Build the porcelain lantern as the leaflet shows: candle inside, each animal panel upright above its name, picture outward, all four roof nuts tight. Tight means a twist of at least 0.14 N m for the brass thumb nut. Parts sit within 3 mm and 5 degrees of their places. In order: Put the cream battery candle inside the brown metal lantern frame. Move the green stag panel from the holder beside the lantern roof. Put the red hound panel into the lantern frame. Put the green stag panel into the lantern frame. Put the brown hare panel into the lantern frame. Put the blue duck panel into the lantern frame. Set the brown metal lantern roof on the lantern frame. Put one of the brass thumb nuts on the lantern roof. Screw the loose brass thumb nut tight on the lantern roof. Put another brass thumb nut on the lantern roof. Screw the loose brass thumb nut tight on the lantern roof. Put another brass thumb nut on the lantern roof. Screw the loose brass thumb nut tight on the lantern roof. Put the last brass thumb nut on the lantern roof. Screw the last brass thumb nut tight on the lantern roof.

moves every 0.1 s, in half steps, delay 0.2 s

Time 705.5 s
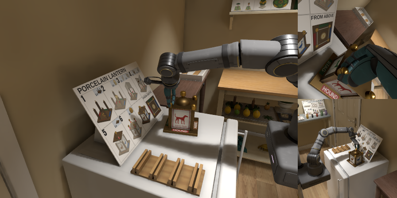C524 R519582424500600500546500589013t512526604i518551605m503551605e583529372

Rt503516495i499489496
Rt503514495
Rt502512496i499490497m501495498
Rt502511497i499491497
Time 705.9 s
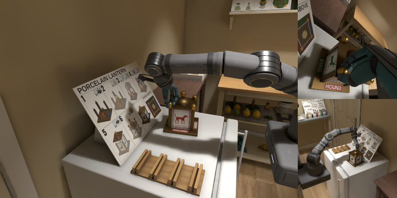C524 R519582424500600501567499575013t513526604i518551605m503551605e578535378

Rt501508498i499493498m501496499
R502498501498496499500t500503499i500498499m500499499
R502498501498490499500t500499500i500501500m500501500
R502496501500478500500i500501500
R500494500500460500500t500499500i500501500m500502500
R500492500500428500500t500498500i500502500m500502500
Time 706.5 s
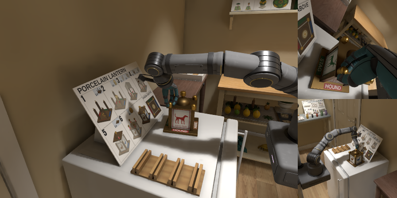C524 R519582424501600500565500576015t513524604i519553606m503552605e579535378

R500492500500400500500t500494500i500506500m500507500
R502492501500378500500i499506500
R504494501500370500500t500498500
R503498500500366500500i499501500m501501500
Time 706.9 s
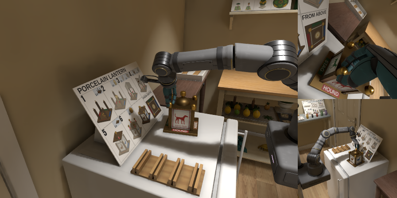C524 R519581423501600500536500593022t513521604i519556606m503555606e585526370

R503500500499366502500
R503502500499366502500
R502500501499368502500
R502498501500374503500
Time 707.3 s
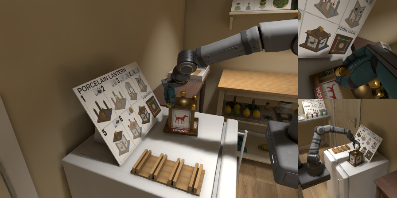C524 R519581423501600500452501588028t513519604i518560606m503560606e603506374

R500494503500382503500
R501492506500386503500
R499494504499384502500
R498496503498380503500
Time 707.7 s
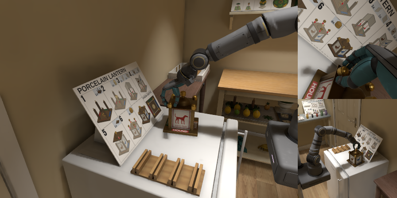C524 R520581423501600501406501534028t513519604i517559606m504559606e611502391

R496498502496374502500
R498498503496370502500
R499500504496366502500e441570576
R502502504496378502500
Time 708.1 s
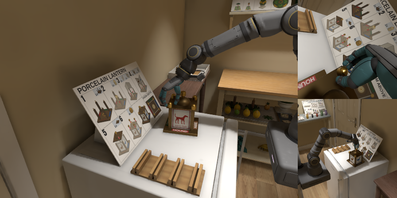C524 R519581423501600502406502466028t513519604i517559606m504559606e608507405

R502506504497404500500
R502506504497438500500
hold
R502500501498488499500
